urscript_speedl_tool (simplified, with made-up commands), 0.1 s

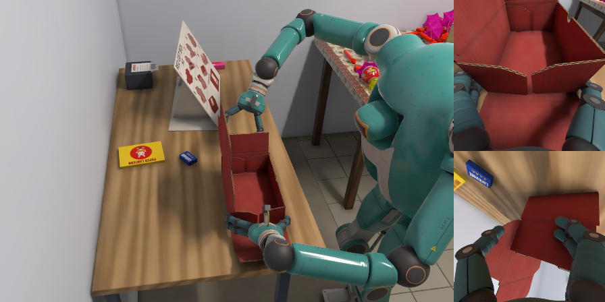R 32 794 1077, -40 71 -58, 92 33 -22, 84, tips 0 -51 146, 12 50 147, -12 50 147. L 82 890 811, -15 44 88, 99 10 12, 126, tips 0 87 138, 12 -86 139, -12 -82 140. Base. Camera 915, 0 62 78, 100 0 0

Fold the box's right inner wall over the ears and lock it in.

right: speedl(in_tool([0.025, 0.002, 0.023, -0.08, 0.01, 0.49]), a=5)
right: rq_move(113)
right: set_thumb([0.000, 0.012, 0.001])
right: set_index([0.000, -0.035, -0.045])
right: set_middle([0.000, -0.034, -0.045])
left: speedl(in_tool([0.000, 0.000, 0.000, 0.00, 0.00, 0.00]), a=5)
left: rq_move(0)
left: set_thumb([0.000, 0.000, 0.000])
left: set_index([0.000, 0.000, 0.000])
left: set_middle([0.000, 0.000, 0.000])
set_base([0.000, 0.000, 0.00])
